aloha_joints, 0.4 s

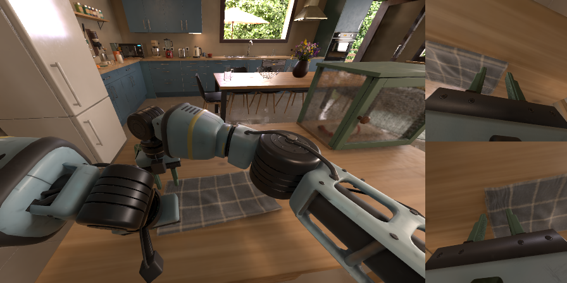R joints 125 -11 -87 52 92 -99 -120, 548 88 845, -10 -6 -99, 7 -100 5, 42. L joints 139 30 -103 130 79 -79 106, 426 86 845, 30 -3 -95, -6 100 -6, 42. Torso joints 297. Base. Head -8 35. Camera 235 -12 1215, 81 -11 -57, -14 -99 0
[2.435, 0.531, -1.794, 2.276, 1.382, -1.374, 1.843, 0.38, 2.176, -0.190, -1.511, 0.912, 1.609, -1.721, -2.100, 0.38, 0.297, 0.000, 0.000, 0.000, -0.141, 0.610]

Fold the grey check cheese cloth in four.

[2.389, 0.557, -1.823, 2.255, 1.331, -1.331, 1.764, 0.38, 2.146, -0.192, -1.526, 0.892, 1.569, -1.670, -2.076, 0.38, 0.297, 0.000, 0.000, 0.000, -0.140, 0.612]
